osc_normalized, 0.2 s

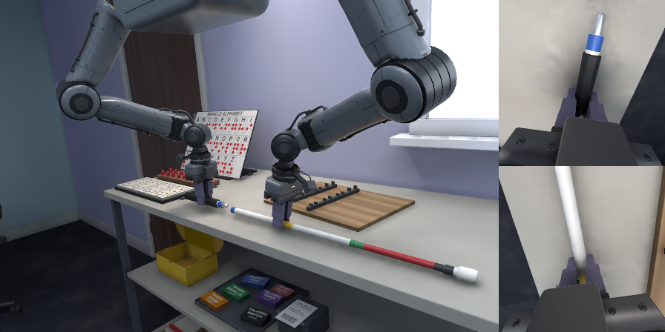R 188 -28 21, 0 18 -98, 100 -1 0, 16. L 188 287 29, 0 0 -100, -100 1 0, 21. Base. Camera -459 -585 358, 69 70 -21, 70 -71 -8

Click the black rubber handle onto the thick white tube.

[0.000, 0.000, 0.000, 0.000, 0.000, 0.000, 1.00, -0.004, -0.042, -0.049, 0.000, 0.000, 0.000, 1.00, 0.000, 0.000, 0.000]
